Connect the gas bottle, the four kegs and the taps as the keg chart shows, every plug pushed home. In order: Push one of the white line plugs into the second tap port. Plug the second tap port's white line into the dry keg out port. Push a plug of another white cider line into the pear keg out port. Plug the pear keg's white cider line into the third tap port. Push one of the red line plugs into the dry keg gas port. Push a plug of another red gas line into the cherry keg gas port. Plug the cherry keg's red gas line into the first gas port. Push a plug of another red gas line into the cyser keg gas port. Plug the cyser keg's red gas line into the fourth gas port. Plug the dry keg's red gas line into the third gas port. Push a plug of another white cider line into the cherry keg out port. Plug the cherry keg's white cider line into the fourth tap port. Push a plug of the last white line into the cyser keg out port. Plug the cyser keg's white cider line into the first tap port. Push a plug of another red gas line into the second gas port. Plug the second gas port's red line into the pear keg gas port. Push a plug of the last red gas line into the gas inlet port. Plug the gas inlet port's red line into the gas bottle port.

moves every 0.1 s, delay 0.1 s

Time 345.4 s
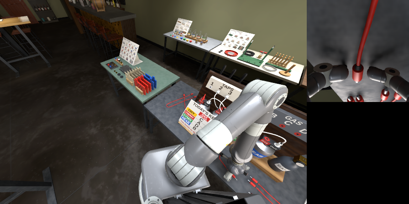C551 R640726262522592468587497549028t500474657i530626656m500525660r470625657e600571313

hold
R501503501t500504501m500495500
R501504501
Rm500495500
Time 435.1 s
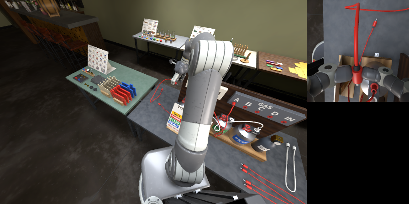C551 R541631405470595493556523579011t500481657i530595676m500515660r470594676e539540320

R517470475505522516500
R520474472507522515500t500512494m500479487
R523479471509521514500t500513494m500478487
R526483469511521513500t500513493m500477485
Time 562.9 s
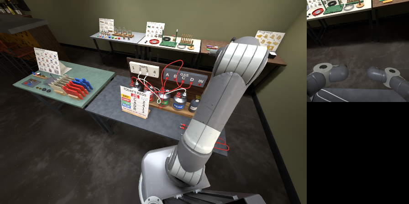C551 R625600445511550586592527473028t500473658i530625657m500525660r470625657e557538311

R531531475501505508500
R537541476501505508500
R536541475500504508500
R534538474497504506500
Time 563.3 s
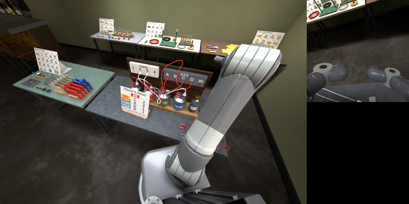C551 R636611435511550586587536468028t500473658i530625657m500525660r470625657e563540310

R533540474493503503500
R531542476487502500500
R529544478482501499500
R525546481480500498500
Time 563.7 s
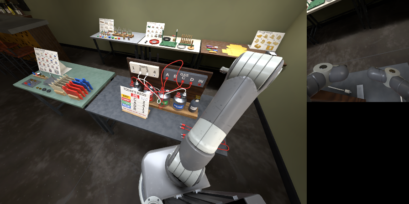C551 R653631422512562578584535459028t500473658i530625657m500525660r470625657e573549316

R522549485478499497500
R520551489477498496500
R516553493478497496500
R512556496480496497500
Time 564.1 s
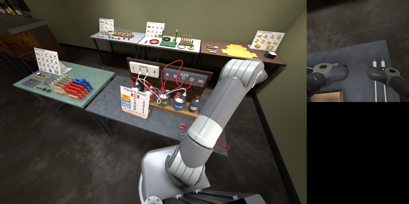C551 R661651416513581557586520452028t500473658i530625657m500525660r470625657e575559326

R510557499482495497500
R509557502484496497500
R507557504488497498500
R505558505493498499500
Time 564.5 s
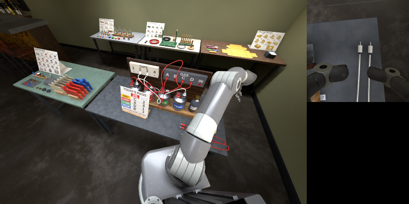C551 R667679415513594531589502455028t500473658i530625657m500525660r470625657e581585341

R504558505498499499500
R503554505
R503549506
R503537506
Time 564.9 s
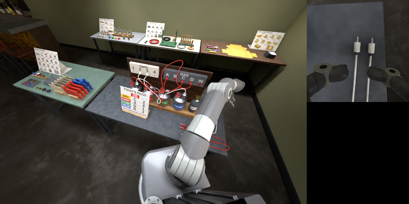C551 R668702416513595527590500457028t500473658i530625657m500525660r470625657e585599343

R502525505
R501511503
hold
hold
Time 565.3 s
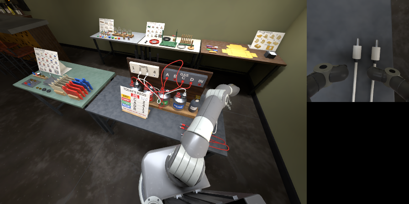C551 R669714418513595528590500457028t500473658i530625657m500525660r470625657e588610343

hold
hold
hold
R487490510504501506500
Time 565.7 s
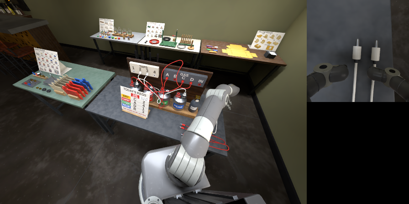C551 R669714418514595528590500457028t500473658i530625657m500525660r470625657e588609343

R475481521509503513500
R471480524511503516500
R471486524512503516500
R471492524512503516500
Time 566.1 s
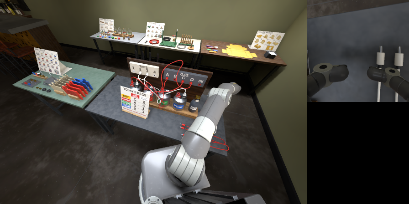C551 R657706429496591542585525455028t500473658i530625657m500525660r470625657e590606341

R472497522511503515500
R482507514507502510500
R494515505
R499515500
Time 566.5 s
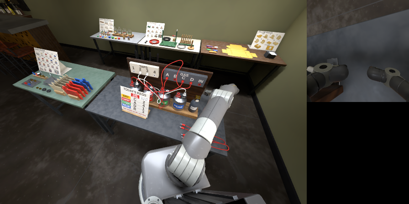C551 R649708435485584551579541455028t500473658i530625657m500525660r470625657e592608340

R500510500
R499505500
R497502501
R490500505
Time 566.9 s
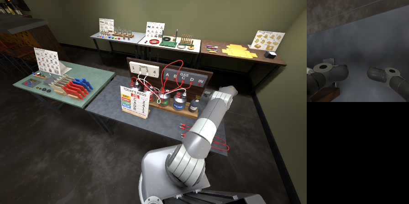C551 R649711435484584552579542456028t500473658i530625657m500525660r470625657e593612340

R482500508
R478500510
R480498508
R489490504
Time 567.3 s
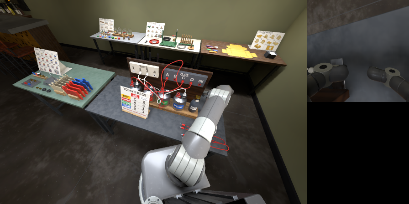C551 R642712439484584552579542456028t500473658i530625657m500525660r470625657e589609342

R501483498499500499500
R513487489494498494500
R521497483488497489500
R524505481486497487500
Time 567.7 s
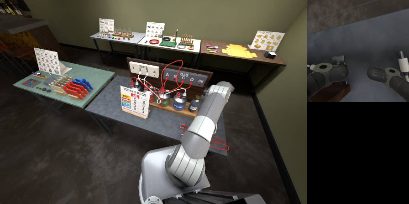C551 R645707435491589544583531454028t500473658i530625657m500525660r470625657e585603344

R526510479486497486500
R526516478485497486500
R524518480486498486500
R514513489491499491500
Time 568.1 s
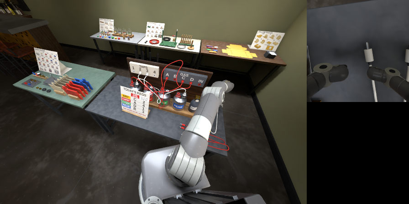C551 R656713426508597524589504454028t500473658i530625657m500525660r470625657e582610347

hold
hold
R500501499
hold
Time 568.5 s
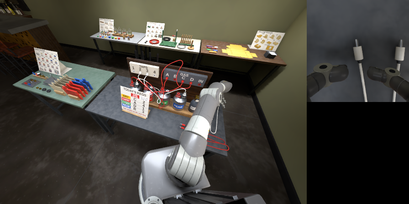C551 R658714425511597521589500454028t500473658i530625657m500525660r470625657e582611348

hold
hold
R500501499
hold
hold
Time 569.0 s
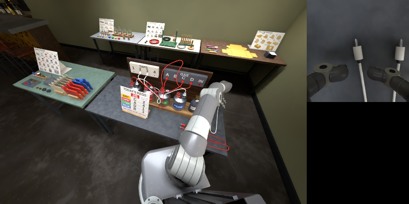C551 R658714424511597521589500454028t500473658i530625657m500525660r470625657e582612348

hold
R501505502503495499500
R503511504506490498500
R504514504507489497500
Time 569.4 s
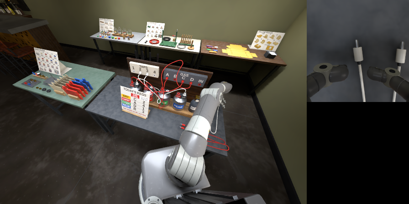C551 R658716425511596524591500459028t500473658i530625657m500525660r470625657e582611347

R504513504507489497500
R503512505505492498500
R503513505503495499500
R502513505
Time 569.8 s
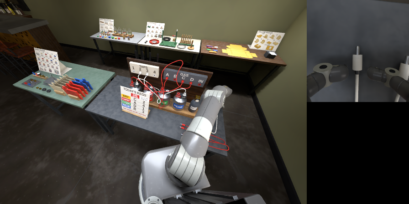C551 R660722427510594533596499472028t500473658i530625657m500525660r470625657e586613345

R501511503
R501509501
R501507501
R500506500r500499501
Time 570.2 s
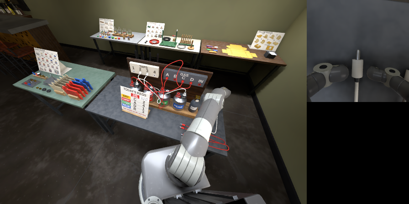C551 R661726429511593534596499473028t500473658i530625657m500525660r470626655e588620345

Rr500498502
Rr500497503
Rt500504501m500496500
Rm500495500r500498502
R500504499t500504500m500495500
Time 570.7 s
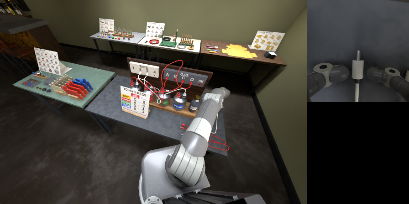C551 R660726429512593534596498473025t500475658i530625657m500523660r470627655e587619345

Rt500503500m500495500
Rt500503500m500495500
Rm500495500
Rt500503500m500495500
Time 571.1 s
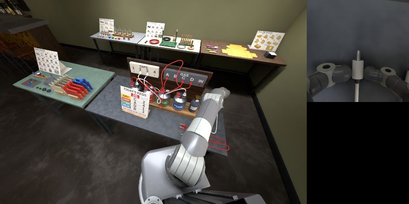C551 R660727429512593534596498473016t500479658i530625657m500517660r470627655e587619345

Rt500501499m500496498
Rt500506497i500496503m500488493r500494505
Rt500511493i500493506m500480487r500493507
Rt500513493i500493506m500479487
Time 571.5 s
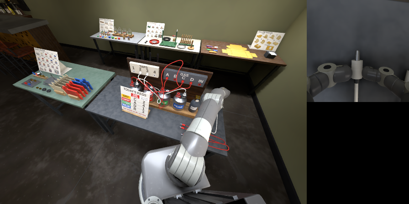C551 R660727429512593534596498473013t500479657i530624658m500515660r470627655e587619345

Rt500514493i500492506m500479488r500493506
Ri500492506m500479488r500493506
Ri500492506r500493506
Ri500492505m500478487r500493506
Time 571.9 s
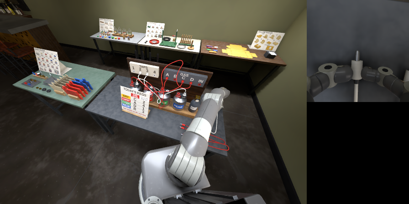C551 R661727429512593534596497473011t500481657i530614665m500514659r470625656e587619345

Ri500492505
R499505499i500493504
Ri500492504
R499503500
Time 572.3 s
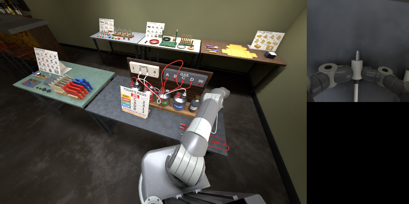C551 R661727429513593534596497473010t500481657i530604672m500514659r470625657e587619345

R499500500i500494503
R499496499i500494503
R499490500r500493506
R499484500r500492506
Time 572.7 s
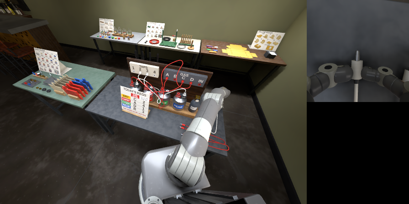C551 R661726428512593534596498473010t500481657i530598675m500514659r470623658e587618345

R499478500t500512494m500480489r500492506
R500476500t500509496i500497501m500485493r500492506
R500478500t500506497i500496501m500490495r500492505
R500483499i500498501r500492505
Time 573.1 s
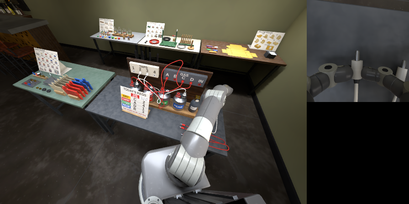C551 R660717429510593535596499473011t500481657i530594677m500514660r470613666e587611345

R500490500i500501500r500492505
R499497500i500502499r500492505
Rr500492505
hold
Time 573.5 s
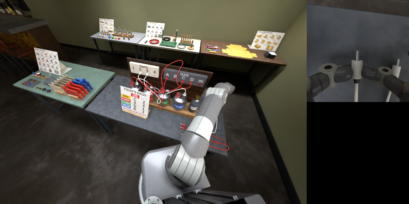C551 R660713428510593535596500473011t500480657i530593677m500515660r470603673e586608344

hold
hold
hold
R500499501
hold
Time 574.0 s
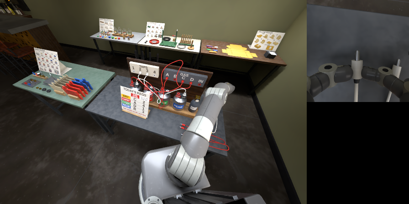C551 R660712429510593534596500473011t500480657i530594676m500515660r470598675e586608344

hold
hold
R499487498
R498473494
R495462487500502501500i500501500m500488494
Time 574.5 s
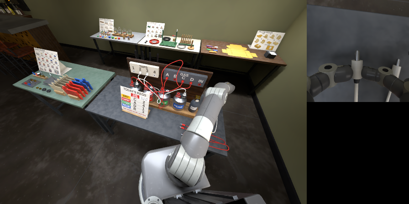C551 R660711428510593534596500473011t500480657i530594676m500515660r470598675e585606344

R493459478500503502500e486452494
R491460471500503502500
R488464465500503502500t500508496m500486492
R485468461500504502500t500510495m500484491
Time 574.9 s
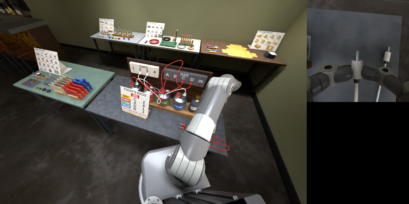C551 R657694420510593535595501470011t500480657i530595676m500515660r470598675e580585341

R484471458499504502500t500511494m500482489
R482474456499504502500t500512493m500480487
R480476455499504502500t500513492m500478486
R478477454499504502500
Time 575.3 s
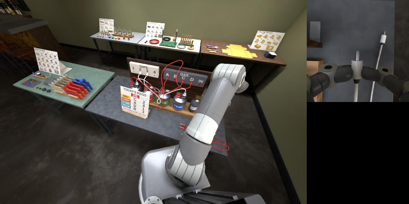C551 R650680402510593536593503464011t500481657i530595676m500514660r470598675e573563332

R477479455499504502500t500514492m500477486
R476480455499504503500
R474481456499504503500
R471482457500504503500
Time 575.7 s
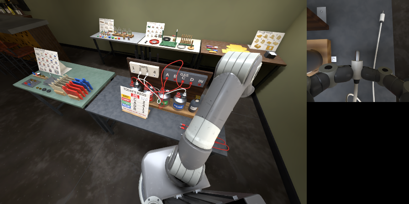C551 R640671382511593535591506458010t500481657i530595676m500514660r470598675e564546319

R469482458500505503500
R467482460499505503500
R464482463499505503500
R461482466499505502500
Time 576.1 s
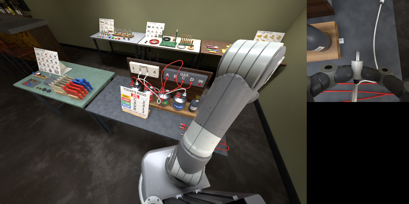C551 R626663364510593536587509452010t500481657i530595676m500514660r470598675e554534303

R458482470500505503500
R456482475502507508500
R454483479503509512500
R453483485504510517500
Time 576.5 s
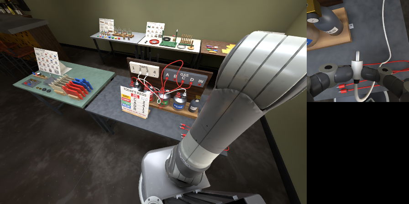C551 R608654351508593537582515444010t500481657i530595676m500514660r470598675e542525282

R452483490504511520500
R454484495502512523500
R456486499500511525500
R461488503499511525500
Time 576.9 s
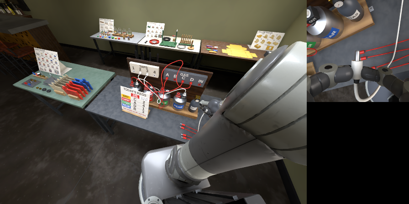C551 R586647347490590543563539433010t500481657i530595676m500514660r470598675e536523265

R464490506497511525500
R467491507496510525500
R469492509496510525500
R471493510495511525500
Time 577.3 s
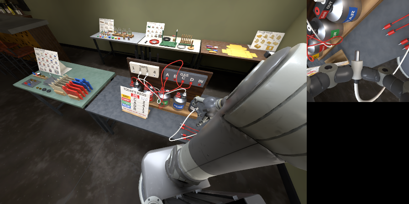C551 R569642348466583544534554423010t500481657i530595676m500514660r470598675e536523266

R472494511494511524500
R473494513493511524500
R473495514492511524500
R473496515492511523500
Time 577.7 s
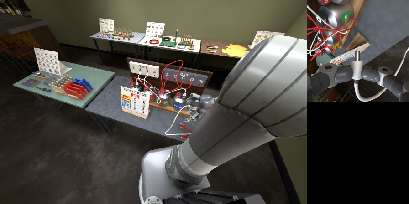C551 R556639353445571545500553416010t500481657i530595676m500514660r470598675e539524274

R472496515492512522500
R472497517491512522500
R471498519491513522500
R471498523491514521500
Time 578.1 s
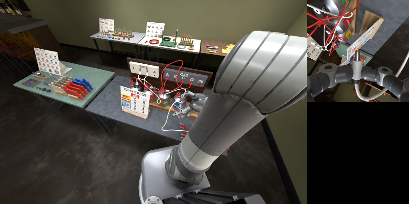C551 R543637361432556548468537412010t500481657i530595676m500514660r470598675e540525284

R469498526491514519500
R466499531492516518500
R464501536493517516500
R465502539495516511500
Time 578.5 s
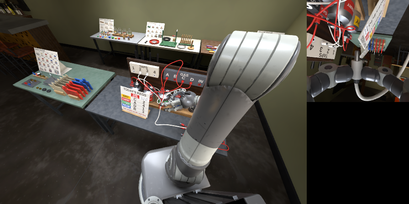C551 R529636373429542557442511419010t500481657i530595676m500514660r470598675e539527292

R468503541497516507500
R471504541499515503500
R473506541501513500500
R475507540503512499500
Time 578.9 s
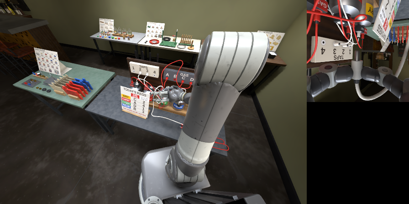C551 R514638393440536571423499436010t500481657i530595676m500514660r470598675e532529299

R478507538503511498500
R482508534503510497500
R485508531503508498500
R487508528502507499500
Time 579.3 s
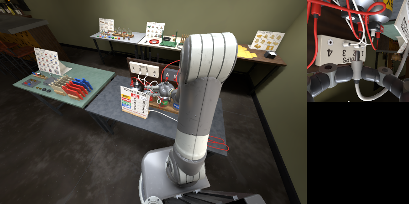C551 R506641408451535580415503447010t500481657i530595676m500514660r470598675e527531305

R488508528502507499500
R488509527501507499500
R489511526500506500500
R490513527500506501500
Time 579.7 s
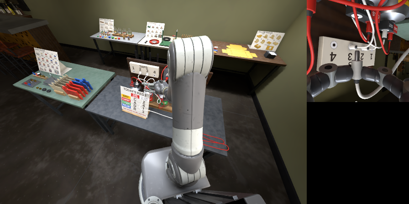C551 R500645422460533585410504456010t500481657i530595676m500514660r470598675e519537315

R490514527499506502500
R490516526498506502500
R491518523498505503500
R494517516499503502500
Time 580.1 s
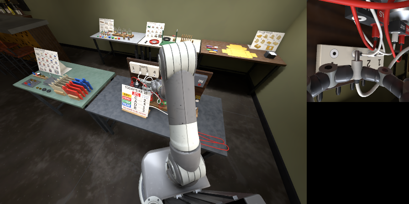C551 R497651432465534587407500463010t500481657i530595676m500514660r470598675e515542322

R497514510
R498507504500501500500t500513494i500499500m500479488
Rt500510496i500497501m500484492r500498500
Rt500507497i500496501m500488494r500498501
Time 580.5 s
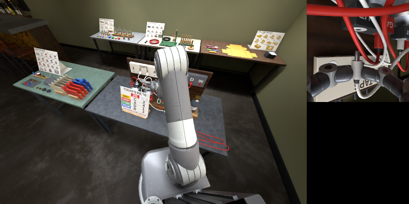C551 R495657437467534588406498465010t500481657i530595676m500514660r470598675e513547327

Ri500498501m500488494
Ri500501500r500497501
Rr500499500
hold
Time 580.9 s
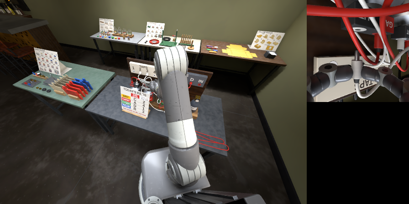C551 R495656437467534588406498466011t500480658i530593677m500514660r470596676e513547327

Rr500500499
hold
hold
hold
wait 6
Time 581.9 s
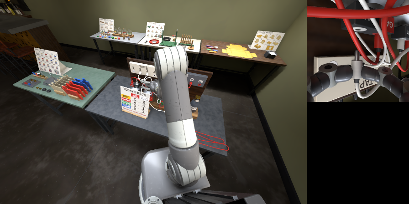C551 R495656437467534588406498466011t500480658i530594677m500514660r470594676e513547327

hold
hold
hold
hold
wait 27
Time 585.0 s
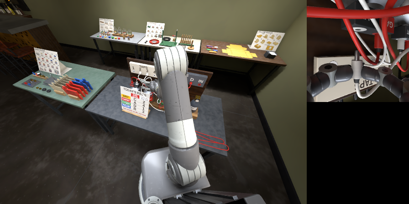C551 R495656437467534588406498466011t500480658i530594677m500514660r470594676e513547327

hold
hold
hold
hold
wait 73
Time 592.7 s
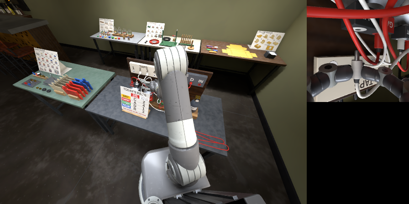C551 R495656437467534588406498466011t500480658i530594677m500514660r470594676e513547327

hold
hold
hold
hold
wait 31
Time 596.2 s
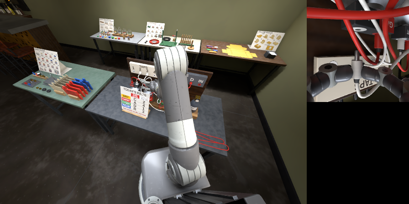C551 R495656437467534588406498466011t500480658i530594677m500514660r470594676e513547327

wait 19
R500500501
R501503503
R501507506499500500500
R501509505
R500510502
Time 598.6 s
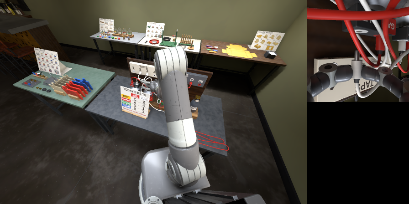C551 R496658439467535588406497466011t500480658i530594677m500514660r470594676e513549329

R499510499t500508496m500487493
R499509497t500510495m500484491
R500507497t500511494m500482490
R500506497t500512493m500480488
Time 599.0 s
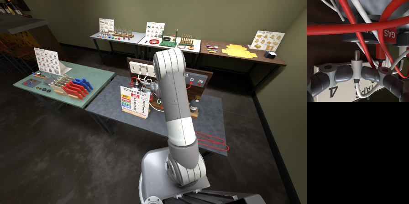C551 R495662439467535588406497466011t500480658i530594677m500514660r470594676e512551331

R500506498t500514493m500478487
R499507499t500515492m500476485
R499507500
R500506500
